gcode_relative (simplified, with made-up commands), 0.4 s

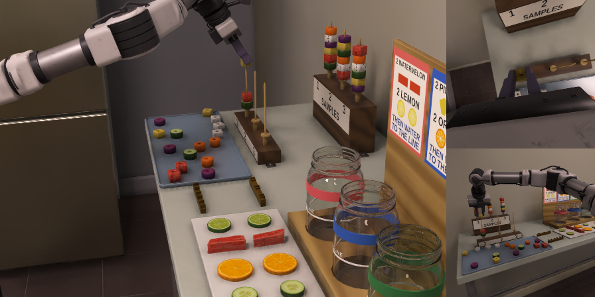R 800 399 196, 50 12 -86, 23 -97 0, 22. Base. Camera 839 -1265 643, -6 92 -39, 100 5 -4

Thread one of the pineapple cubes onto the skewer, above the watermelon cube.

G91 G1 X-0.4 Y0.1 Z-3.4 A0.0 B0.0 C0.0 S17.7
